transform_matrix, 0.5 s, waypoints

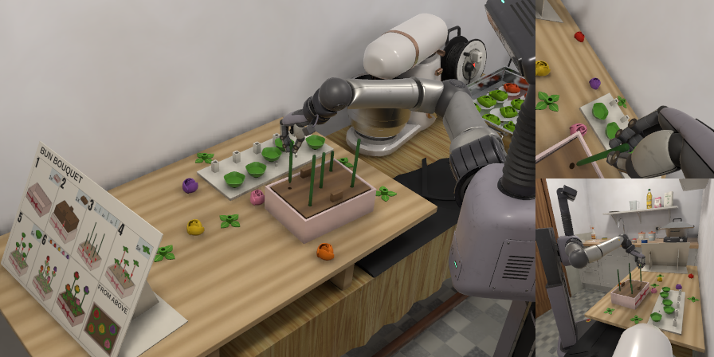R 441 -381 311, 0 -1 -100, 81 -58 1, 0, tips 13 32 104, 20 45 105, 5 42 105, -8 35 51. Base. Camera 408 902 1167, 6 -80 -59, -100 -9 2
matrix: 0.584 0.812 0.004 0.441 0.812 -0.584 -0.007 -0.381 -0.003 0.007 -1.000 0.311; gripper: 0.000; thumb: 0.013 0.032 0.104; index: 0.020 0.045 0.105; middle: 0.005 0.042 0.105; ring: -0.008 0.035 0.051
base: 0.000 0.000 0.000

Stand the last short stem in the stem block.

matrix: 0.584 0.812 0.004 0.440 0.812 -0.584 -0.007 -0.378 -0.003 0.007 -1.000 0.301; thumb: 0.013 0.036 0.103; index: 0.019 0.041 0.104; middle: 0.005 0.041 0.104; ring: -0.008 0.034 0.052
